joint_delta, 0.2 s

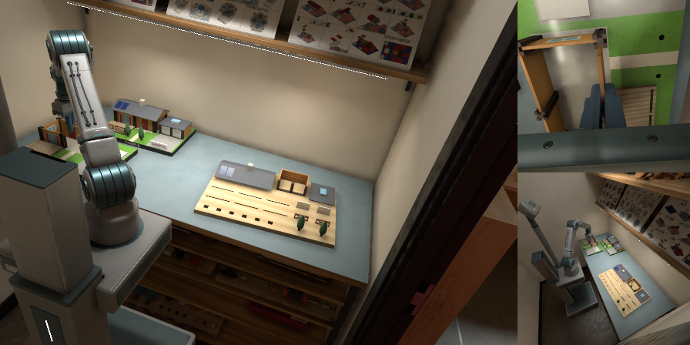R joints -54 40 -5 86 4 53 -43, 427 451 127, 0 2 -100, -100 -1 0, 3. Torso joints 546. Base. Camera -572 -520 854, 82 17 -55, 29 -94 15

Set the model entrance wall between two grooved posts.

R496507498497496501505497 B500500500
